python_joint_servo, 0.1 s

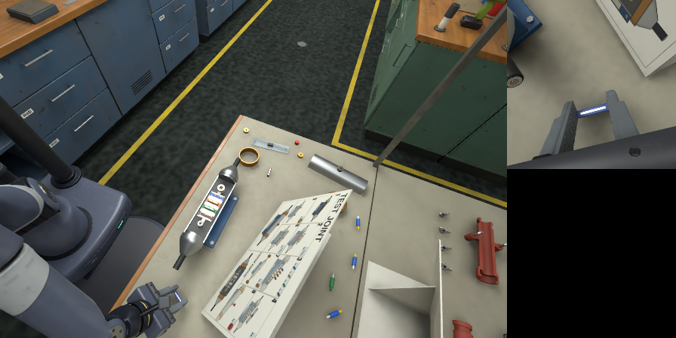R joints 24 40 108 56 46 50, 455 -33 30, 27 52 -81, 88 -47 -1, 35. Torso joints 455. Base. Camera 620 -65 785, -13 55 -83, 94 34 8
arm.servo_j([0.421, 0.691, 1.880, 0.970, 0.796, 0.864])
arm.gripper.move(0.035)
torso.move(0.455)
base.move(0.000, 0.000, 0.000)

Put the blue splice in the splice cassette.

arm.servo_j([0.423, 0.638, 1.878, 0.927, 0.829, 0.925])
arm.gripper.move(0.030)
